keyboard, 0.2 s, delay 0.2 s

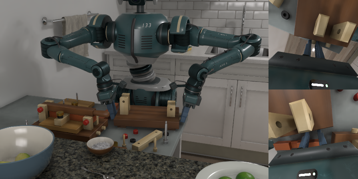R -94 511 1205, 23 97 -3, -14 1 -99, 28. L 203 512 1161, -25 97 2, 13 1 99, 13. Base. Camera 543, 0 31 95, 100 1 0

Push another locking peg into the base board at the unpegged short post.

L> d1 s1 z16
